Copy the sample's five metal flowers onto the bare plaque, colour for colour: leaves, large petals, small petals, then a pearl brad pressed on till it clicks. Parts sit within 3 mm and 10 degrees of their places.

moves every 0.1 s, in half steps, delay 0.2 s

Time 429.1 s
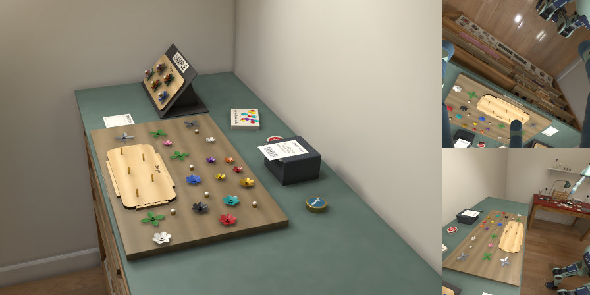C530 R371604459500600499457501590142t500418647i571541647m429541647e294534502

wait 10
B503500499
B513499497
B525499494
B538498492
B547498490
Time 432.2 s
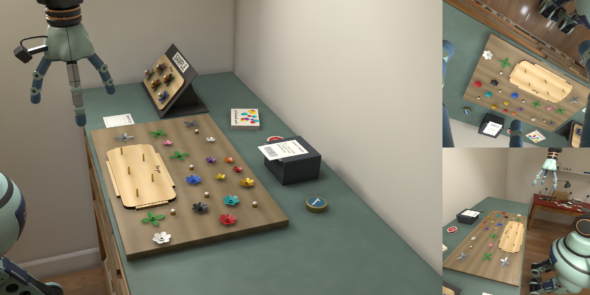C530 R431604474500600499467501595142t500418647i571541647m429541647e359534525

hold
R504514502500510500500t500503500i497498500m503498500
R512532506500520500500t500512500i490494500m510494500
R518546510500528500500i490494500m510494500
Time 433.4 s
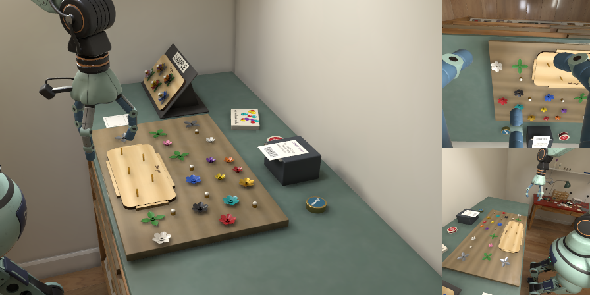C530 R440630480499600499522501597095t500441647i546527647m454527647e369535519

R522560512502536498500t500499500i494497500m506497500
R522560512500536498500t500508500i483490498m517490498
R520558512500536500500t500503500i500499500m500499500
R518546510500528500500t500509499i495497499m505497499
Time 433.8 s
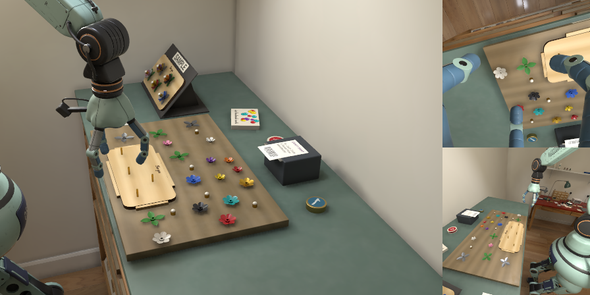C530 R445643483499600500549500587080t500446647i539523647m461523647e377537516

R514532508500520498500t500499500i508505501m492505501
R506516504500512498500
hold
Rt500499500
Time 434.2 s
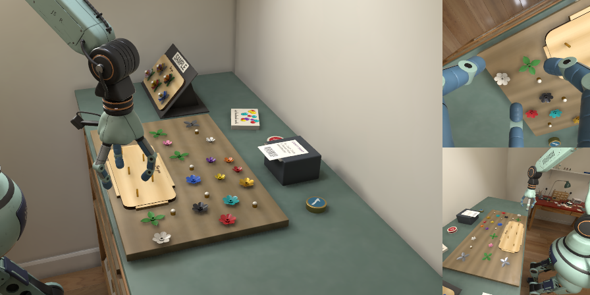C530 R448651485500600500563500578080t500451647i541524647m459524647e382539515

hold
R502502500t500506500i495497499m505497499
R510518504500506500500t500512494i490494493m510494493
R522536508500512500500t500512492i490494491m510494491
R536558513500520500500t500511489i489493487m511493487
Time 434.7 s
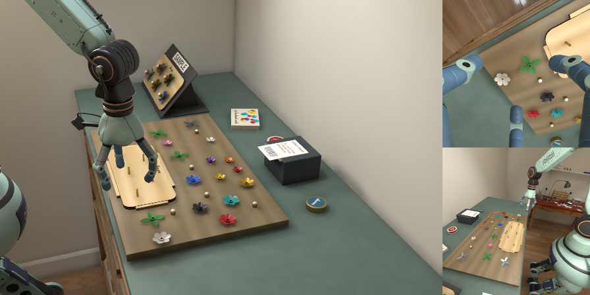C530 R449651485500600500563500578078t500453647i540524646m460524646e384539514

R546572517500526500500t500511491i493496493m507496493
R548578517500526500500t500508498i495497500m505497500
R544574517500522500500t500497502i497499498m503499498
R534560513500512498500t500501499
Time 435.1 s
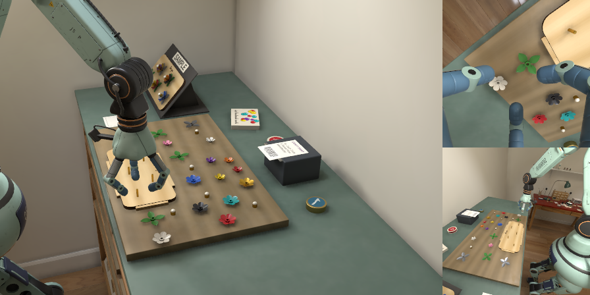C530 R457665488499600500575501566047t500469634i528516634m472516634e397546511

R524544509500504498500t500498496i500500497m500500497
R512522504t500503496i500499499m500499499
Rt500501499i496497498m504497498
Rt500506498i489493494m512493494
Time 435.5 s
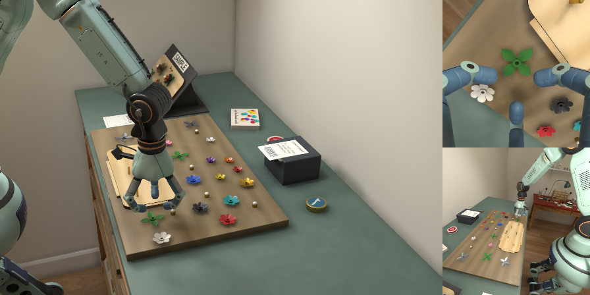C530 R463677490499600500580501560044t500469633i525515633m475515633e406551510

Rt500499500i498499499m502499499
R500502500t500501500i503502502m496502502
R500514498
R498528498500498500500t500501500
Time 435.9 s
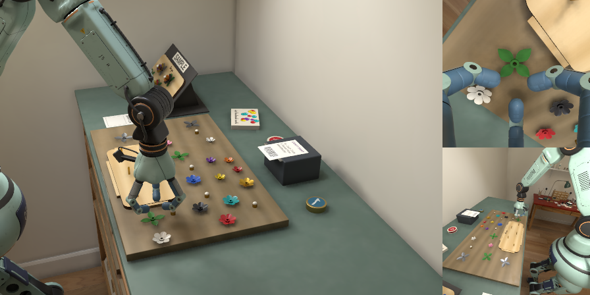C530 R463677490500600500580500560033t500471632i520511630m481511630e406551510

R498530498
R500528498
R500526500
R500522500
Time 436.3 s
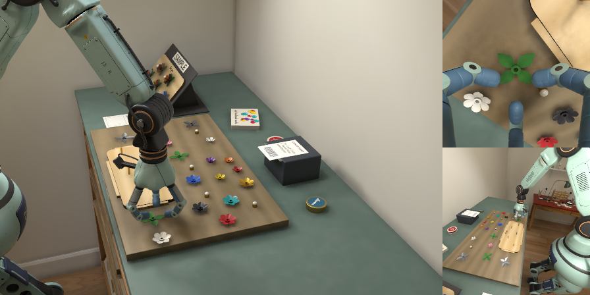C530 R463682490500600500579500561040t500472632i524514632m475514633e409554509

R500514500
hold
hold
hold
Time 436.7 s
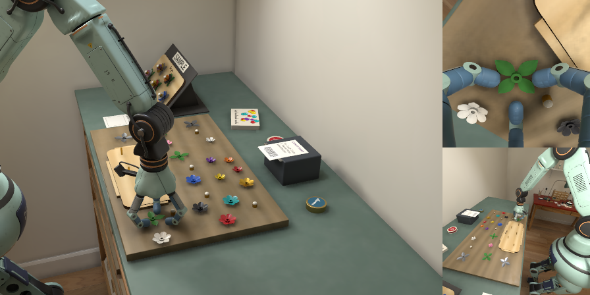C530 R463687490500600500579500561040t500472632i524514633m475514633e411556509

R500502500
hold
R500502500
hold
Ri501501500
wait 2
R500500500
R500498500t500505500i496498500m504498500
hold
Rm504498500
Rt500503500i496497500m504498500
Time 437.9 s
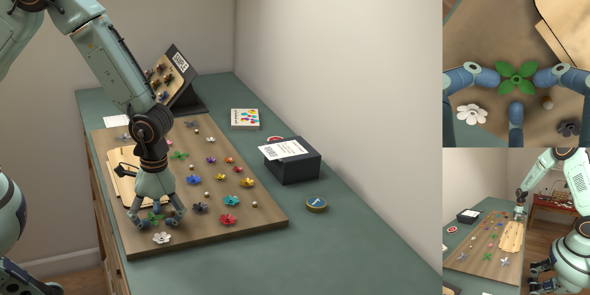C530 R463686490500600500579500561035t500475632i522513632m478513632e411556509

Ri496497500m504498500
Rt500503500i496498500m504498500
Rt500498500i500501500m504498500
Ri501501500m504498500
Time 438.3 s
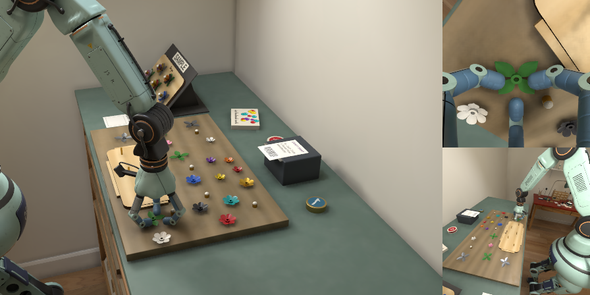C530 R463686490500600500579500561026t500478632i518510632m482510632e411556509

Rm504498500
Rm504498500
Rm504498500
Rm504497500
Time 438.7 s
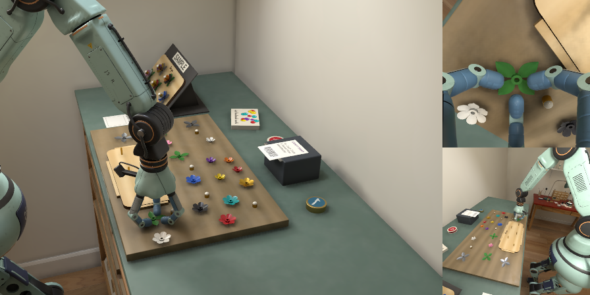C530 R463686490500600500579500561026t500476632i519511632m486508632e411556509

Rm504497500
Rm504497500
Rm504498500
Rm504498500
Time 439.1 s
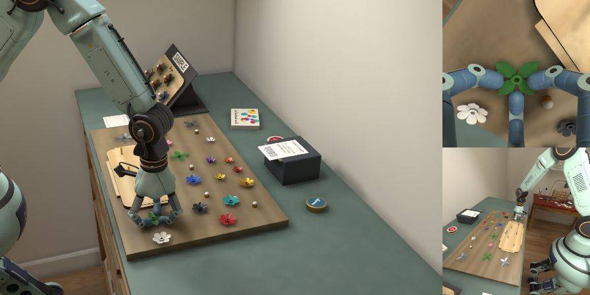C530 R463686490500600500579500561022t500476632i519511632m491505633e411556509

Rt500502500i500499500m501500500
Rt500505499i496497498m503499497
Rt500506498i494497497m504498496
hold
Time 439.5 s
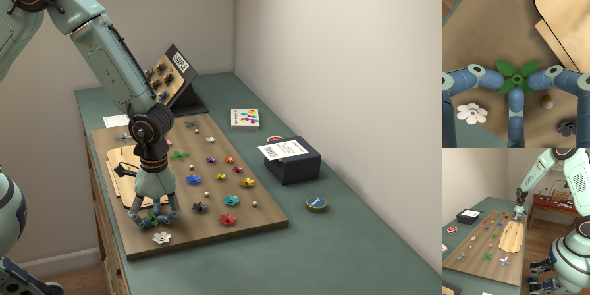C530 R463686490500600500579500561019t500477632i519511632m494504633e411556509

Ri495497498
Rm505497497
Rt500504499
hold
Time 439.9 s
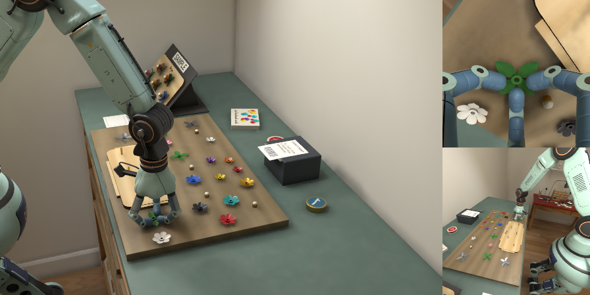C530 R463686490500600500579500561017t500479632i518510632m493504633e411556509

hold
R500482500500494500500t500505498i494496497m507496495
R500462500500488500500i493496496
R500440502500480500500t500506497i492496496m508495494
